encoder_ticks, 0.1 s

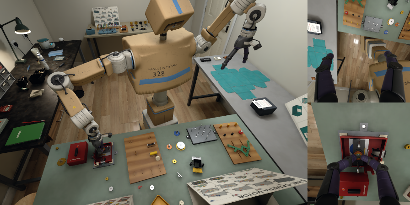R joints 85 84 -112 108 -64 -9 124, 243 -507 61, 0 0 -100, 98 -22 0, 9, tips 0 -13 146, 0 12 147. L joints 166 27 -130 104 -84 62 -125, 298 281 478, 0 0 -100, 0 -100 0, 126, tips 0 75 146, 0 -74 147. Torso joints 582. Base. Camera 760 -382 888, -65 28 -71, 40 92 -1
3014,3007,770,3274,1324,1949,3458,9,0,-13,146,0,12,147,3934,2354,566,3233,1087,2748,629,126,0,75,146,0,-74,147,582,0,0,2048

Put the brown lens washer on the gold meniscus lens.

3013,3007,769,3274,1326,1949,3458,7,0,-15,145,0,13,146,3934,2354,566,3233,1087,2748,629,126,0,75,146,0,-74,147,582,0,0,2048
